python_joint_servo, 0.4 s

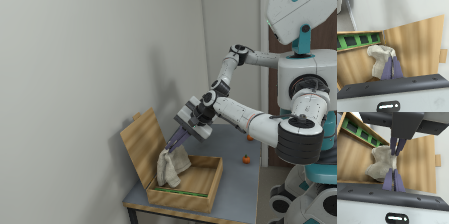R joints 108 -14 -107 81 -122 46 14, 505 280 175, 59 53 -61, 70 4 71, 7. L joints 102 86 -96 130 -121 64 145, 502 363 173, 71 4 -70, 70 4 71, 6. Torso joints 305. Base. Camera 120 1075 609, 43 -83 -34, -90 -41 -14
right.servo_j([1.890, -0.252, -1.868, 1.415, -2.136, 0.799, 0.244])
right.gripper.move(0.007)
left.servo_j([1.772, 1.499, -1.678, 2.275, -2.120, 1.122, 2.532])
left.gripper.move(0.006)
torso.move(0.305)
base.move(0.000, 0.000, 0.000)

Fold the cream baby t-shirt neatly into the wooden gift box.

right.servo_j([1.884, -0.253, -1.870, 1.455, -2.174, 0.821, 0.294])
left.servo_j([1.760, 1.527, -1.679, 2.310, -2.130, 1.124, 2.540])
left.gripper.move(0.007)
